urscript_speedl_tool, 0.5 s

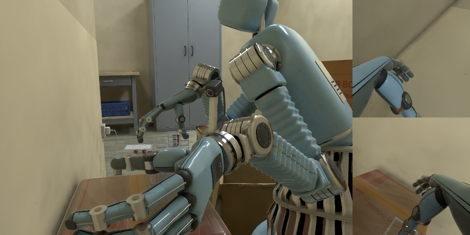R -25 191 805, 11 96 -24, -94 2 -35, 108, tips 15 38 129, 27 182 113, 6 176 124, -13 173 117, -34 165 94. L -81 128 290, -99 9 6, 5 -11 99, 108, tips 16 -23 126, 25 -155 127, 7 -155 127, -11 -156 122, -28 -156 103. Camera 795, 0 17 99, 100 3 0

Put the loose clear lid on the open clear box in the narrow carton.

speedl(in_tool([-0.059, -0.009, 0.143, 0.00, 0.00, 0.00]), a=5) # right
rq_move(0) # right
set_thumb([0.001, 0.003, 0.000]) # right
set_index([0.000, 0.000, 0.000]) # right
set_middle([0.000, 0.002, 0.000]) # right
set_ring([0.000, 0.000, 0.000]) # right
set_little([-0.003, 0.003, -0.004]) # right
speedl(in_tool([0.000, 0.000, 0.000, 0.00, 0.00, 0.00]), a=5) # left
rq_move(0) # left
set_thumb([0.000, 0.000, 0.000]) # left
set_index([0.000, 0.000, 0.000]) # left
set_middle([0.000, 0.000, 0.000]) # left
set_ring([0.000, 0.000, 0.000]) # left
set_little([0.000, 0.000, 0.000]) # left
